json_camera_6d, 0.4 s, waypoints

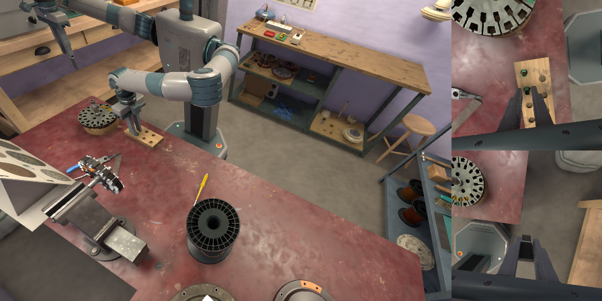R -729 -455 959, -13 64 75, -88 -43 21, 25. L -405 -89 944, -12 65 75, 48 -62 62, 20. Base. Camera 747, 13 -65 -75
{"right": {"position": [-0.729, -0.455, 0.959], "rotation": [-0.461, 0.634, -0.621, -0.878, -0.428, 0.214], "gripper": 0.025}, "left": {"position": [-0.405, -0.089, 0.944], "rotation": [-0.868, -0.438, 0.236, 0.482, -0.624, 0.615], "gripper": 0.020}, "base": [0.000, 0.000, 0.000]}

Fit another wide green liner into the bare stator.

{"right": {"position": [-0.729, -0.456, 0.959], "rotation": [-0.461, 0.634, -0.621, -0.878, -0.428, 0.214], "gripper": 0.016}, "left": {"position": [-0.405, -0.089, 0.944], "rotation": [-0.867, -0.442, 0.231, 0.481, -0.621, 0.619], "gripper": 0.008}, "base": [0.000, 0.000, 0.000]}
